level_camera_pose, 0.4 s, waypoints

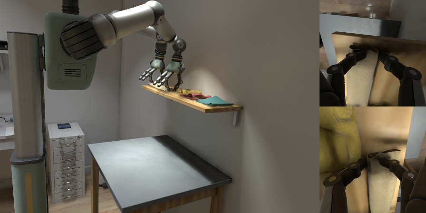R 80 177 1267, -10 99 -5, -88 -11 -47, 23, tips 0 -21 145, 23 99 133, 0 19 146, -23 102 129. L -15 176 1475, -10 99 -4, 87 10 47, 22, tips 0 21 145, 23 -102 129, 0 -19 146, -23 -103 129. Base. Camera 560, 2 22 98, 100 -7 0
R520544567490599495412489453023t500500500i500500500m500500500r500500500 L496544619490599496587510547022t500500500i500500500m500500500r500500500 B500500500

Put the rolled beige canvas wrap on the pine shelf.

R518531564492600496412491453024i500504496m500501500 L493531618493600496588508547023i500500501
